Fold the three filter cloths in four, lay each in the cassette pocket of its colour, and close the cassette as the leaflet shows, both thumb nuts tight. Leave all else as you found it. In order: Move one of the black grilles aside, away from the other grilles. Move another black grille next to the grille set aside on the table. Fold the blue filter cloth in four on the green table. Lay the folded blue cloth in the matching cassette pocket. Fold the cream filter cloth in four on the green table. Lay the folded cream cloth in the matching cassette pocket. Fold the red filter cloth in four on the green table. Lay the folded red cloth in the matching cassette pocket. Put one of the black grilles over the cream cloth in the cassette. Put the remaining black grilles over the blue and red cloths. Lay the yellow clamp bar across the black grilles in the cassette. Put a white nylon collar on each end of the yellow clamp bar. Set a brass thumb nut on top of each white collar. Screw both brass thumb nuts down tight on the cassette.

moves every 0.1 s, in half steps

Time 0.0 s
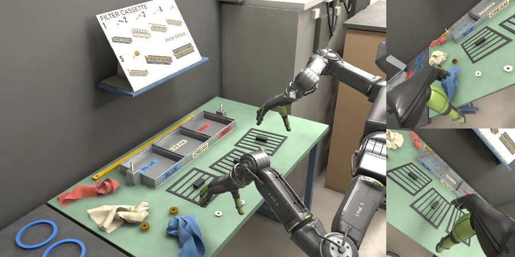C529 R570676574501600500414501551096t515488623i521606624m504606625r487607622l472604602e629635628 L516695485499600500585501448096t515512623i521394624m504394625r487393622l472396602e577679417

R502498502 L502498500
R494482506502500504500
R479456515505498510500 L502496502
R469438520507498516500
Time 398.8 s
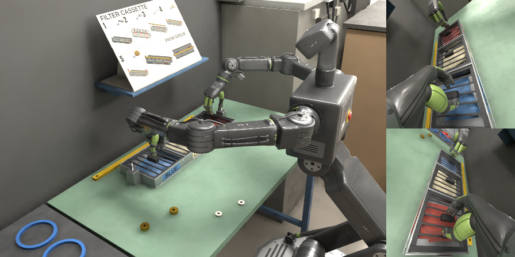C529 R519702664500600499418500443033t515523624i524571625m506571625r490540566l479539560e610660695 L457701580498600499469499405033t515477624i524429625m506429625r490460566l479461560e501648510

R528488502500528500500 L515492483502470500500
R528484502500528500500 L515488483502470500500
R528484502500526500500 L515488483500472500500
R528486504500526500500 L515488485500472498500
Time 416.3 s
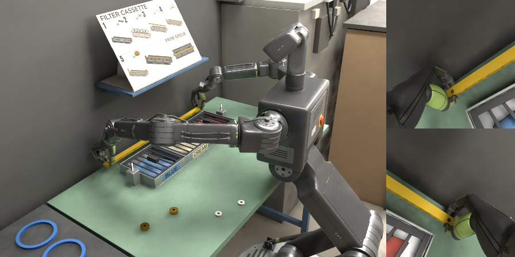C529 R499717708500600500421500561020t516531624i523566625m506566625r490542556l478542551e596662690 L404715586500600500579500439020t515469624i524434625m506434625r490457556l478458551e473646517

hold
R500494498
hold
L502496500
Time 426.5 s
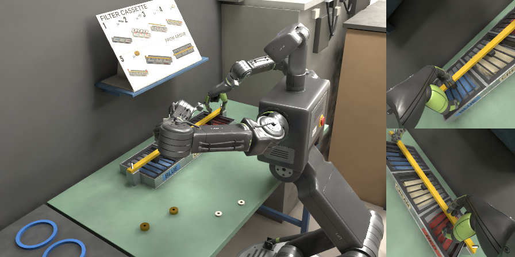C529 R519693646495600501402495519035t515522624i524572625m507572625r490540566l479539560e604653691 L469694577496600504570505428035t515478624i524428626m507428625r490460566l478461560e484634482

hold
hold
B498501500
B491505500
B481510500
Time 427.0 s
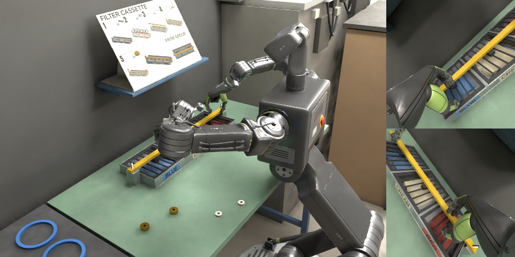C529 R519694645495600500402495519035t515522624i524572625m507572625r490540566l479539560e604653690 L469694577497600503570505428035t515478624i524428626m507428625r490460566l478461560e484634481

B471515500
B462519500
B454523500
B449526500
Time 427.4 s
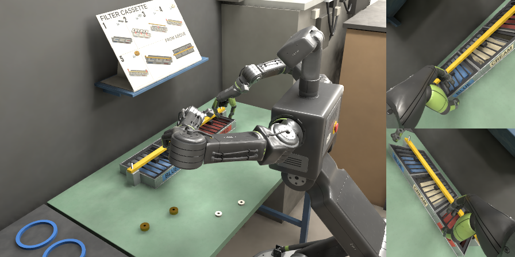C529 R527693632495600501402495519035t515522624i524572625m507572625r490540566l479539560e614653675 L478694564496600503570505428035t515478624i524428626m507428625r490460566l478461560e494634465

B445529500
B442530500
B441530500
B442529500
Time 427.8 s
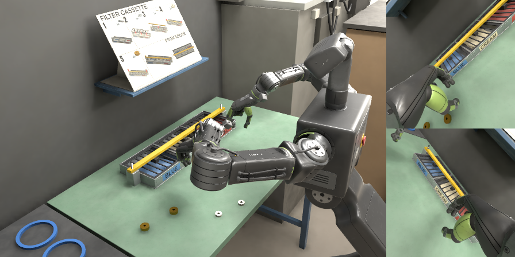C529 R544693606495600501402495519035t515522624i524572625m507572625r490540566l479539560e629653651 L494694537496600504570505428035t515478624i524428626m507428625r490460566l478461560e509634442

B445528500
B450526500
B456523500
B463518500
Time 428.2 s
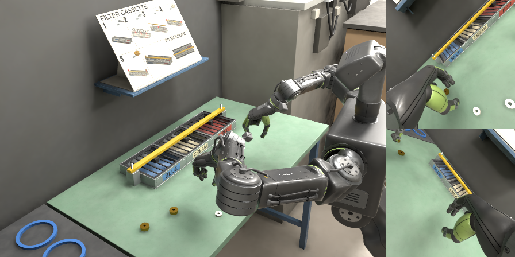C529 R557693584495600501402495519035t515522624i524572625m507572625r490540566l479539560e642653630 L507694516496600504570505428035t515478624i524428626m507428625r490460566l478461560e522634421

B472514500
B482509500
B491504500
hold
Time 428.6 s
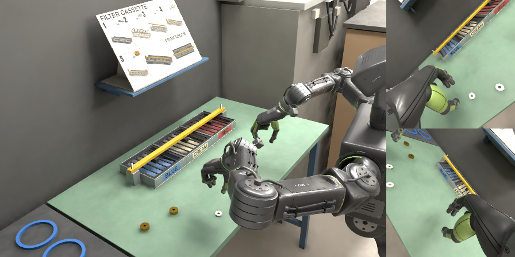C529 R563693576495600501402495519035t515522624i524572625m507572625r490540566l479539560e647653622 L513694507496600504570506428035t515478624i524428626m507428625r490460566l478461560e527634413

hold
hold
hold
hold
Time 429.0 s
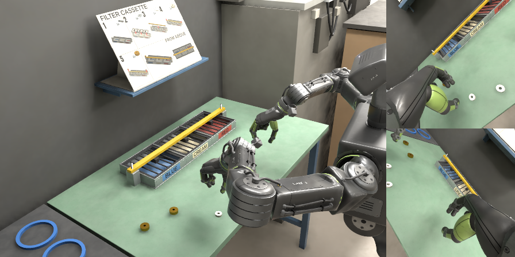C529 R562693577495600501402495519035t515522624i524572625m507572625r490540566l479539560e647653622 L512694508496600503570505428035t515478624i524428626m507428625r490460566l478461560e527634413

hold
hold
hold
Lt500501500i500499500
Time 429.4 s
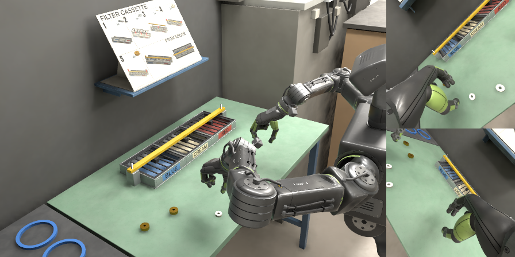C529 R562693577495600501402495519035t515522624i524572625m507572625r490540566l479539560e647653622 L512694508496600504570505428035t515478624i524428626m507428625r490460566l478461560e527634413

Lt499507502i499492502m499506497
Lt499518502i496480502m498518483
Lt500527500i496472499m499527464
Lt500526497i494476496m501520457
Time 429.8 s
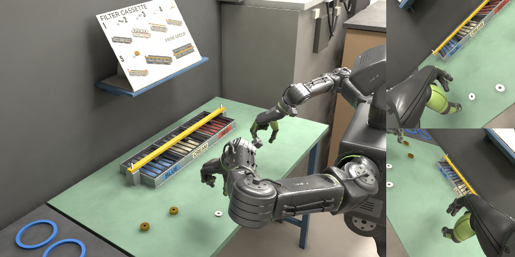C529 R562693577495600501402495519035t515522624i524572625m507572625r490540566l479539560e647653622 L512694508496600504570505428047t514490626i521413628m505442614r490460566l478461560e527634413

Li495486496m501509472
Lt500509498m501501485
hold
Li499500500m500500496
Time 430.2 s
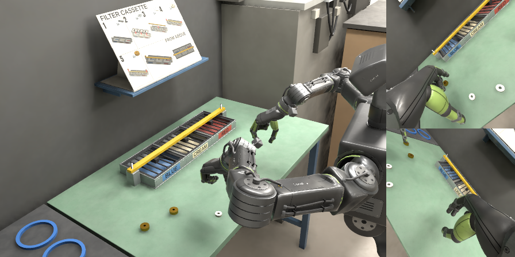C529 R562693577495600501402495519035t515522624i524572625m507572625r490540566l479539560e647653622 L512694508496600504570505428072t515513623i516394624m506456576r490460566l478461560e527634413

hold
Lt500497501i499505501
L502506500t500495502
L504516502t500493501i500505501
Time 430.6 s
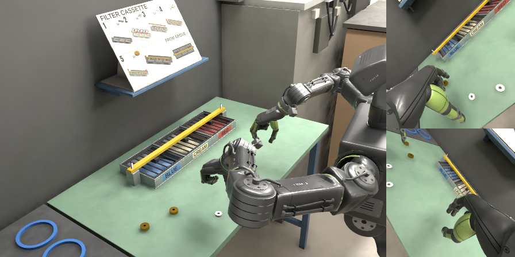C529 R562693577495600501402495519035t515522624i524572625m507572625r490540566l479539560e647653622 L512695508496600504570505428067t515509624i515399625m506456574r490460566l478461560e527634413

L504524504498500498500t500492501i500508501
L504524504t500493500i500510501
L504524504t500491499i500506500
L504524504500500498500t500494499i500505498
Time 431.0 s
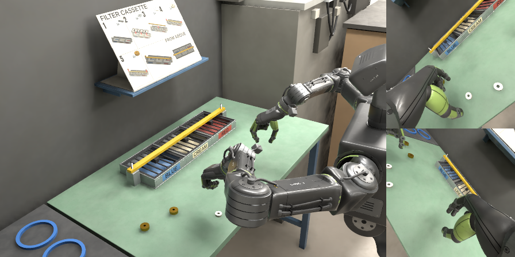C529 R562693577495600501402495519035t515522624i524572625m507572625r490540566l479539560e647653622 L513700509497600503570504428053t515500624i515408626m506456574r490460566l478461560e525636415

L504524504t500494497i500504497
L502522504498500498500t500494493i500506493
L502522504i500505492
L502524504t500496493i500505490
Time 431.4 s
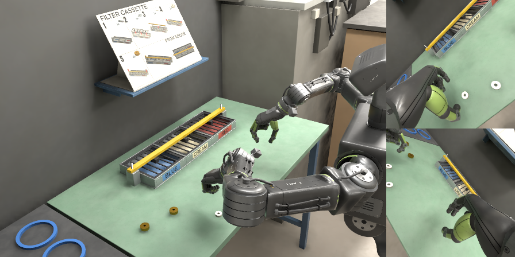C529 R562693577495600501402495519035t515522624i524572625m507572625r490540566l479539560e647653622 L513706510499600501570502428040t515491617i515416617m506456574r490460566l478461560e524638418

L504524504500500500500t500495491i500504492
L504524502498500498500t501492490i501506492e493506513
L504524502t500496498i500501500e493502514
L502522504t500497500i501503499m500500499r500500499l501500499
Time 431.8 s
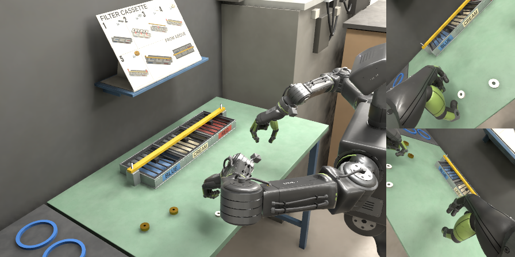C529 R562693577495600501402495519035t515522624i524572625m507572625r490540566l479539560e647653622 L514712511500600500570500428031t516485610i515421611m506456574r490460566l478461560e522639420

L502516504t501497498i501504498m500501500r499500500l501500500
Lt501498496i501503497m500500501
L502498498500500500500t500499497i500502498m500500501r500500501
Lt500498499i500503500
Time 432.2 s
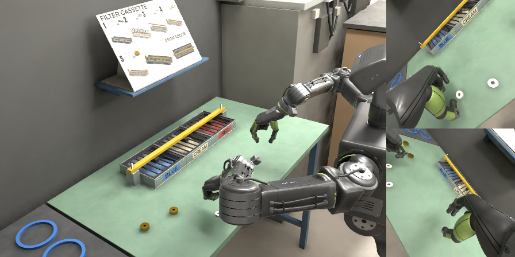C529 R562693577495600501402495519035t515522624i524572625m507572625r490540566l479539560e647653622 L514714511500600500570500428027t516482607i516425608m506457575r490460566l479461560e522640421

Lt500498499i500503499m500500499
Lt500500499i500501500
Lt500499499i500502499
Lt500501500i500501500
L502502500t500499500i500502499r500500499
L500516500t500496500i500504499m500500498r500499498l500500498
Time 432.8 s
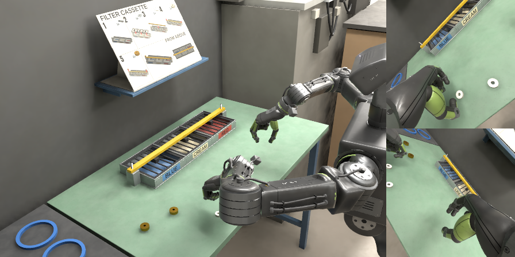C529 R562693577495600501402495519035t515522624i524572625m507572625r490540566l479539560e647653622 L514714511500600500570500428023t516481606i517428607m506457574r490460566l479461560e522640421

L500530498t500492499i501507498m500500497r500500497l500500497
L500536498t500499500i499498501m500500501r500500501l500500501
L500536498i499496501l500500502
L500534500l500500502
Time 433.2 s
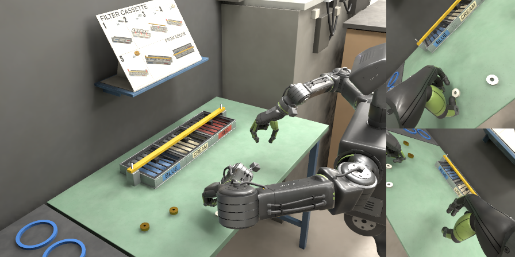C529 R562693577495600501402495519035t515522624i524572625m507572625r490540566l479539560e647653622 L513721511500600500570500428019t516477606i517429607m506457573r490460566l479461559e521645423

L500532500
L502520498
L502510498
L502506498
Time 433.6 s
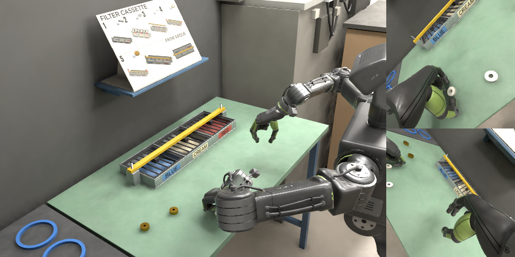C529 R562693577495600501402495519035t515522624i524572625m507572625r490540566l479539560e647653622 L513726511500600500570500428021t516479606i517428607m506457574r490460566l479461560e520648423

L502504500
L502504500
L502504500e498494504
Le498494506
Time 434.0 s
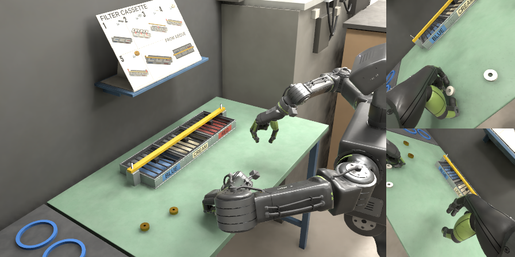C529 R562693577495600501402495519035t515522624i524572625m507572625r490540566l479539560e647653622 L513728511500600500570500428021t516479606i517428607m506457574r490460566l479461560e520648424

hold
L500498498
hold
hold
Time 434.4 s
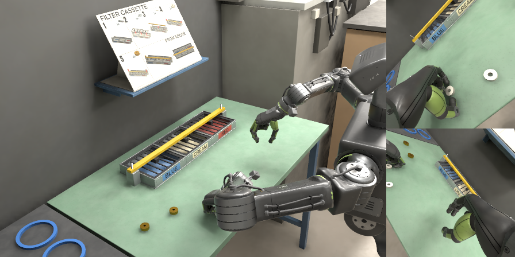C529 R562693577495600501402495519035t515522624i524572625m507572625r490540566l479539560e647653622 L513728511500600500570500428021t516479606i517428607m506457574r490460566l479461560e520648424

L502498500
L502500500
L502502500
L500502500
hold
L502500498i500499501
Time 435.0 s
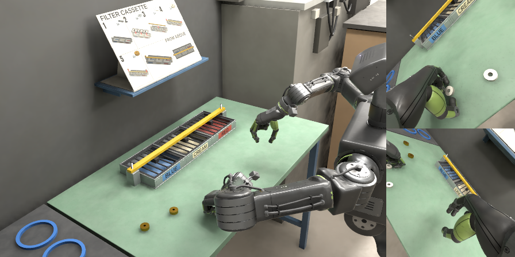C529 R562693577495600501402495519035t515522624i524572625m507572625r490540566l479539560e647653622 L513729511500600500570500428021t516479606i517428607m506457574r490460566l479461560e520648425

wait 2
Lt501496500i500504501
hold
Lt501496500i501505500
Lt500497500i500505500
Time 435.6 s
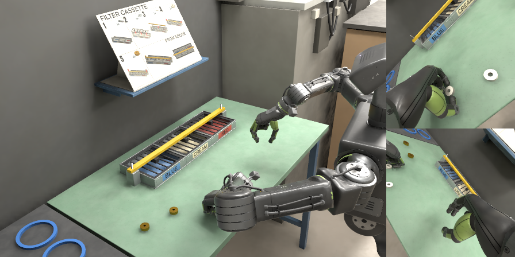C529 R562693577495600501402495519035t515522624i524572625m507572625r490540566l479539560e647653622 L513729511500600500570500428016t517475606i517432607m506457574r490460566l479461560e520648424

Li500505500
Lt500498501i500504501
Lt500498501i500504501
Lt500497500i500504501
